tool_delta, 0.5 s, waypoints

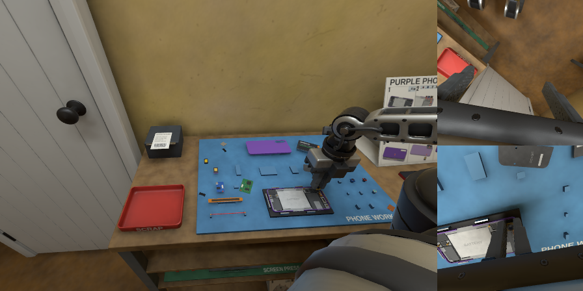R 290 431 346, 0 100 0, 100 0 6, 12. L -272 173 42, 0 100 0, -82 0 -57, 110. Base. Head -35 39. Camera 478, 0 64 77, 100 0 0

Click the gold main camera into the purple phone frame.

R500500507500500500497 L500500500 E501500
